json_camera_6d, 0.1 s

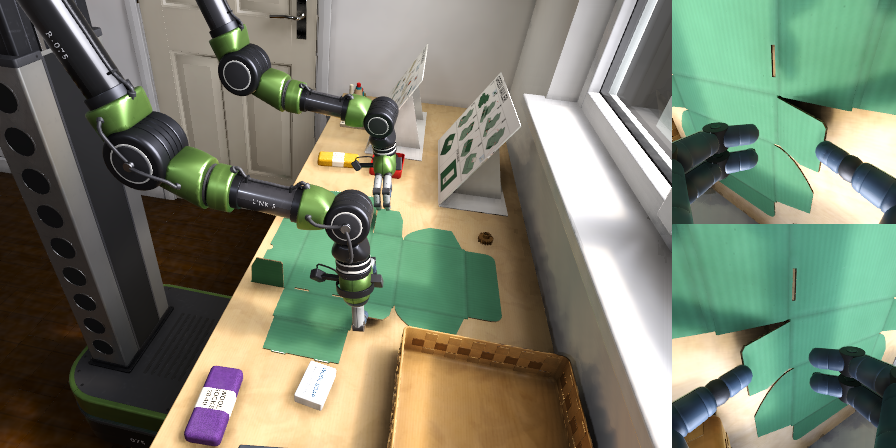R 60 149 888, 20 43 88, 11 -90 41, 46, tips 0 -35 132, 12 28 131, -12 28 131. L 125 -37 1142, 0 99 11, 24 -11 97, 46, tips 0 35 132, 12 -28 130, -12 -28 130. Base. Camera 698, 5 -80 -60
{"right": {"position": [0.060, 0.149, 0.888], "rotation": [-0.972, -0.016, 0.233, 0.114, -0.903, 0.414], "gripper": 0.046, "thumb": [0.000, -0.035, 0.132], "index": [0.012, 0.028, 0.131], "middle": [-0.012, 0.028, 0.131]}, "left": {"position": [0.125, -0.037, 1.142], "rotation": [-0.971, -0.021, 0.238, 0.239, -0.107, 0.965], "gripper": 0.046, "thumb": [0.000, 0.035, 0.132], "index": [0.012, -0.028, 0.130], "middle": [-0.012, -0.028, 0.130]}, "base": [0.000, 0.000, 0.000]}

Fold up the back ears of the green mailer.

{"right": {"position": [0.066, 0.113, 0.898], "rotation": [-0.973, -0.017, 0.231, 0.111, -0.909, 0.401], "gripper": 0.037, "thumb": [0.000, -0.025, 0.129], "index": [0.012, 0.028, 0.131], "middle": [-0.012, 0.028, 0.131]}, "left": {"position": [0.119, -0.037, 1.106], "rotation": [-0.971, -0.025, 0.236, 0.238, -0.095, 0.967], "gripper": 0.037, "thumb": [0.000, 0.027, 0.130], "index": [0.012, -0.029, 0.130], "middle": [-0.012, -0.029, 0.130]}, "base": [0.000, 0.000, 0.000]}
